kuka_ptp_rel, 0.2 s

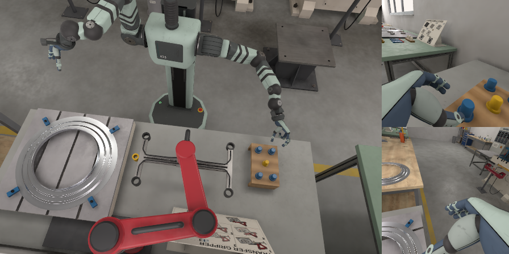R joints 168 -10 -11 91 60 -56 79, 439 -397 479, 51 -26 -82, -64 -75 -16, 81, tips 13 -10 103, 18 89 104, 3 90 105, -11 90 102. L joints 137 121 49 93 26 16 -39, 433 647 132, 80 -22 -56, -26 -96 0, 48, tips 13 -9 105, 20 -69 105, 5 -70 105, -8 -34 56. Torso joints 706. Base. Camera 977 260 1201, -45 -6 -89, -20 98 3

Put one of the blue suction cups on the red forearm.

R: PTP_REL {A1 -0.13, A2 -0.02, A3 -0.03, A4 -0.12, A5 0.00, A6 -0.04, A7 -0.01}
L: PTP_REL {A1 3.66, A2 -2.33, A3 -7.95, A4 -1.97, A5 -4.58, A6 0.82, A7 0.60}
L: GRIP(42.7)
L: SET_thumb({thumb_x -0.1, thumb_y -4.2, thumb_z 0.0})
L: SET_index({index_x 0.0, index_y 3.8, index_z 0.0})
L: SET_middle({middle_x 0.0, middle_y 5.2, middle_z 0.1})
